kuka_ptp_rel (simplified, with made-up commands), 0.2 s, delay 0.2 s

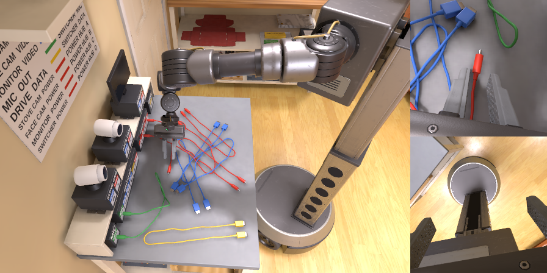R joints 141 23 -80 131 -74 54 -149, 294 -121 512, 0 0 -100, 0 -100 0, 110. L joints 84 34 -133 77 -82 -4 78, 433 519 51, -34 54 -77, 85 53 0, 22. Torso joints 891. Base. Camera -54 916 924, 39 -50 -78, -80 -60 -1

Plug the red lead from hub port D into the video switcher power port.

R: PTP_REL {A1 -0.11, A2 0.26, A3 -0.21, A4 -0.04, A5 -0.17, A6 -0.09, A7 -0.47}
L: PTP_REL {A1 -0.05, A2 -0.24, A3 0.03, A4 -0.28, A5 -0.13, A6 0.14, A7 -0.07}
